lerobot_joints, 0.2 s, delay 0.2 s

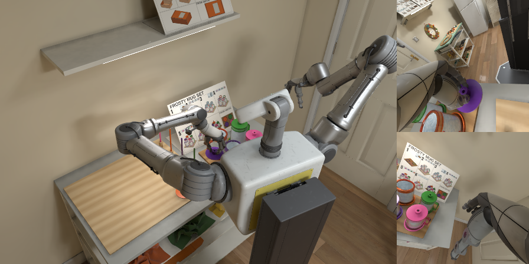R joints -3 145 -31 132 46 -3 88, 489 -465 386, 0 0 -100, 100 0 0, 104, tips 9 -10 133, 25 112 135, 7 113 135, -11 113 131. L joints 74 38 -74 109 110 -59 -52, 491 -41 204, -1 -4 -100, 61 79 -4, 15, tips 16 -36 133, 26 -67 135, 7 -68 135, -11 -47 60. Torso joints 812. Base. Camera -547 536 1320, 69 -33 -64, -42 -91 1
{"right_j1.pos": -2.9, "right_j2.pos": 145.0, "right_j3.pos": -31.1, "right_j4.pos": 131.5, "right_j5.pos": 46.1, "right_j6.pos": -3.1, "right_j7.pos": 87.9, "right_grip.pos": 100, "right_thumb_x.pos": 8.8, "right_thumb_y.pos": -9.9, "right_thumb_z.pos": 133.1, "right_index_x.pos": 24.9, "right_index_y.pos": 112.2, "right_index_z.pos": 134.9, "right_middle_x.pos": 6.5, "right_middle_y.pos": 112.7, "right_middle_z.pos": 135.3, "right_ring_x.pos": -11.4, "right_ring_y.pos": 113.1, "right_ring_z.pos": 131.3, "left_j1.pos": 74.5, "left_j2.pos": 37.9, "left_j3.pos": -74.2, "left_j4.pos": 108.6, "left_j5.pos": 109.7, "left_j6.pos": -58.8, "left_j7.pos": -52.3, "left_grip.pos": 15, "left_thumb_x.pos": 16.2, "left_thumb_y.pos": -36.0, "left_thumb_z.pos": 133.4, "left_index_x.pos": 26.3, "left_index_y.pos": -67.2, "left_index_z.pos": 134.9, "left_middle_x.pos": 6.6, "left_middle_y.pos": -67.9, "left_middle_z.pos": 134.7, "left_ring_x.pos": -10.8, "left_ring_y.pos": -46.9, "left_ring_z.pos": 60.3, "t1.pos": 812.4, "forward.pos": 0.0, "left.pos": 0.0, "turn_left.pos": 0.0}

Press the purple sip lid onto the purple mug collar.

{"right_j1.pos": -2.8, "right_j2.pos": 145.6, "right_j3.pos": -31.3, "right_j4.pos": 131.6, "right_j5.pos": 46.4, "right_j6.pos": -2.5, "right_j7.pos": 87.9, "right_grip.pos": 100, "right_thumb_x.pos": 8.8, "right_thumb_y.pos": -9.9, "right_thumb_z.pos": 133.1, "right_index_x.pos": 24.9, "right_index_y.pos": 112.2, "right_index_z.pos": 134.9, "right_middle_x.pos": 6.5, "right_middle_y.pos": 112.7, "right_middle_z.pos": 135.4, "right_ring_x.pos": -11.4, "right_ring_y.pos": 113.0, "right_ring_z.pos": 131.4, "left_j1.pos": 81.0, "left_j2.pos": 23.7, "left_j3.pos": -71.7, "left_j4.pos": 92.6, "left_j5.pos": 114.2, "left_j6.pos": -65.2, "left_j7.pos": -57.2, "left_grip.pos": 0, "left_thumb_x.pos": 16.3, "left_thumb_y.pos": -63.2, "left_thumb_z.pos": 122.3, "left_index_x.pos": 23.2, "left_index_y.pos": -53.2, "left_index_z.pos": 129.9, "left_middle_x.pos": 6.0, "left_middle_y.pos": -54.6, "left_middle_z.pos": 128.8, "left_ring_x.pos": -10.7, "left_ring_y.pos": -46.3, "left_ring_z.pos": 60.4, "t1.pos": 810.2, "forward.pos": 0.0, "left.pos": 0.0, "turn_left.pos": 0.0}
